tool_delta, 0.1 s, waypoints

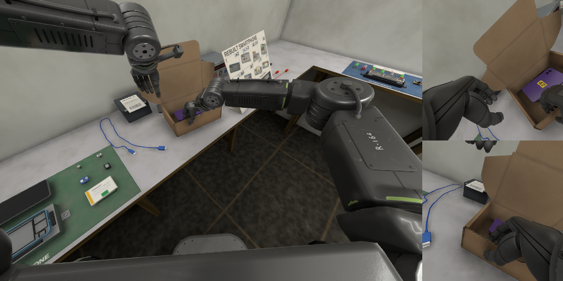R -96 407 430, -29 94 -19, -54 0 84, 13, tips 13 27 104, 18 52 106, 3 52 106, -10 53 102, -23 55 91. L -180 259 414, 1 100 0, 55 -1 -84, 24, tips 13 -21 105, 18 -57 105, 3 -58 105, -11 -58 102, -23 -60 92. Base. Camera 470, 0 78 63, 100 0 0

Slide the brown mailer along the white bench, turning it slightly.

R500500500500500500488t500506500i500492500m500492500r500492500l500494500 L500500500500500501501t500500499i500501500m500500500r500500500 B500500500
